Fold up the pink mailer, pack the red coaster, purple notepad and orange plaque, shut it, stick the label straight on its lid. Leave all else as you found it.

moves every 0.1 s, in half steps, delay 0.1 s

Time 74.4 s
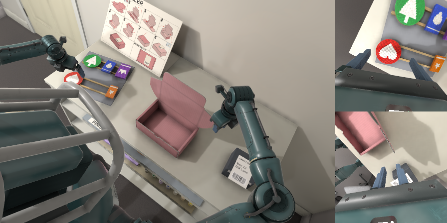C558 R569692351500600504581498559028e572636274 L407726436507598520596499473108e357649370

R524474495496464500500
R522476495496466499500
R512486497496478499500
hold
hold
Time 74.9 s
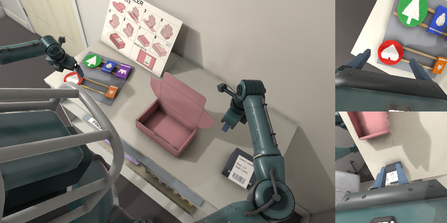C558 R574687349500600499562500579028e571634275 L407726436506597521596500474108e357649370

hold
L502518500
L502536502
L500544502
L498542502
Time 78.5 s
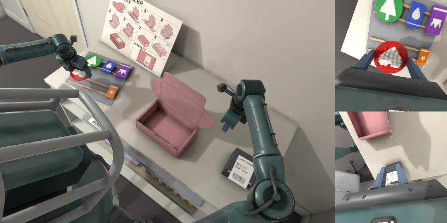C558 R574687349500600499562500578028e571634275 L423718430508597521594500466088e360650373

L597490454498512500500e543500535
L597498454500512500500e549502536
L599500453500512500500
L599500453500512500500
L597500454500510498500
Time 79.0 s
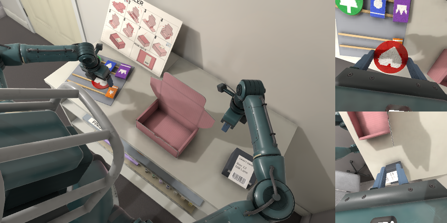C558 R574687349500600499562500578028e571634275 L450716417510598520589500455088e373650383

L597500452500510498500
L597500452500512500500e580502530
Re500494498 L597498452500512500500e584500528
L595498450500512500500e583504520
L594500446500512500500e589504515
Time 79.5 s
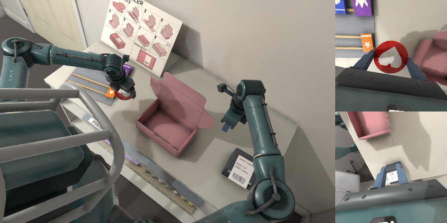C558 R574687349500600499562500578028e571634275 L477715404512597519584500446088e394651391

R500500500 L590500442500510500500e590506509
L589500438500510500500e589506503
L589500436500508498500e592506497
L587504439500506498500e594508490
L582520443e589514485
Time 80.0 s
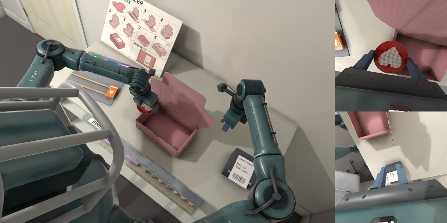C558 R574687349500600499562500578028e571633275 L502716387514597518579500439088e419653393

L571540453e580524480
L545568472e552538481
L515588492e521542487
L500584500
L498562502
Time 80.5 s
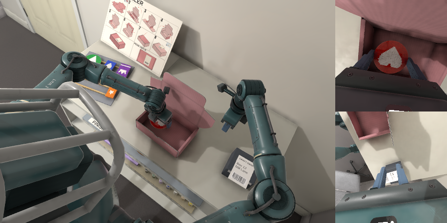C558 R574687349500600499562500578028e571633275 L514732379514598517579500438088e436661388

L500544500
L500530500500500500510
L500516500500500500509
hold
hold
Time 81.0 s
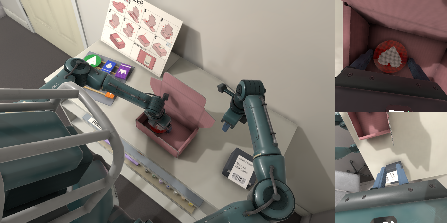C558 R574687349500600500562500578028e571633275 L515741379514597518579500438097e437666387

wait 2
L498470500
L496432499
L496404499e492450513
L490398501500500500475e486444514
L465418523
